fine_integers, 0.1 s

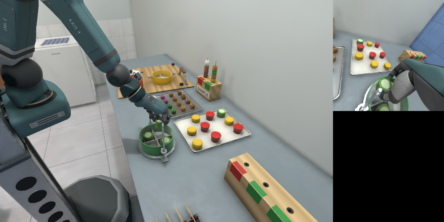R 377 -357 953, 20 10 -97, 36 -93 -2, 20, tips 15 22 124, 15 71 125, 6 43 70. Base. Camera 38 -767 1382, 55 60 -58, 73 -69 -2
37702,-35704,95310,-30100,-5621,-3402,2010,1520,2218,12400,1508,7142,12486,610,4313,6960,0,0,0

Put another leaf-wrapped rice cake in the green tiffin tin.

37797,-35741,94356,-30090,-5628,-3409,545,1525,2497,12357,1529,6865,12442,606,4316,6953,-1,0,-3
